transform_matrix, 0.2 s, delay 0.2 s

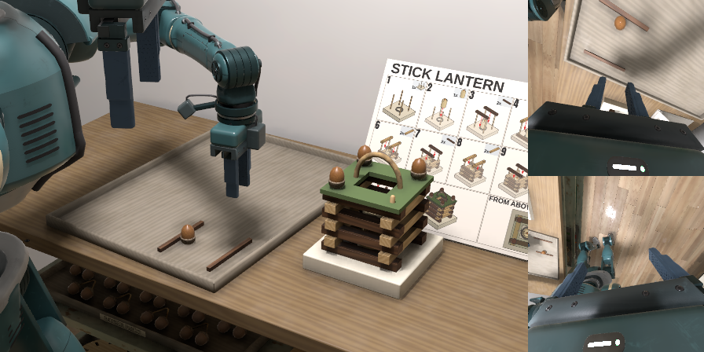R 312 -279 507, 0 0 -100, 0 -100 0, 110. L 340 272 132, 0 1 -100, 30 95 1, 36. Base. Camera 500 -1050 799, -8 89 -44, 100 8 -1
right matrix: 1.000 0.000 -0.001 0.312 0.000 -1.000 0.001 -0.279 -0.001 -0.001 -1.000 0.507; gripper: 0.110
left matrix: -0.953 0.303 -0.004 0.340 0.303 0.953 0.009 0.272 0.006 0.008 -1.000 0.132; gripper: 0.036
base: 0.000 0.000 0.000

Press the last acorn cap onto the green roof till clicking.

right matrix: 1.000 0.000 0.000 0.312 0.000 -1.000 0.000 -0.279 0.000 0.000 -1.000 0.506
left matrix: -0.880 0.475 -0.009 0.264 0.475 0.880 0.009 0.287 0.012 0.003 -1.000 0.078
